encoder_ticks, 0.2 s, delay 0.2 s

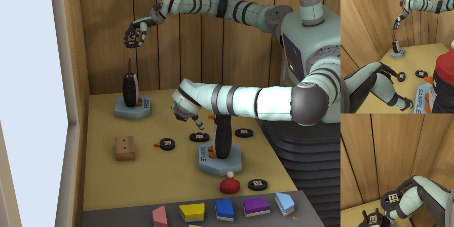R joints 72 77 -40 106 79 -80 126, 647 -273 241, 40 49 -77, 77 -64 -1, 31, tips 13 9 105, 13 69 105, 6 37 54. L joints 84 84 -71 105 151 -61 -1, 490 197 151, -39 -32 -87, -64 77 0, 44, tips 13 0 104, 13 -77 105, 5 -36 62. Torso joints 150. Base. Camera 625 1424 805, -6 -89 -45, -100 8 -2
2871,2923,1597,3257,2942,1142,3476,31,13,9,105,13,69,105,6,37,54,3000,3009,1241,3238,3771,1352,2038,44,13,0,104,13,-77,105,5,-36,62,150,0,0,2048

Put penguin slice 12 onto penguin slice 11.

2908,2884,1576,3237,2919,1077,3543,16,13,20,104,14,57,104,6,37,54,3000,3010,1241,3239,3772,1353,2038,44,13,-1,104,13,-78,105,5,-36,62,150,0,0,2048
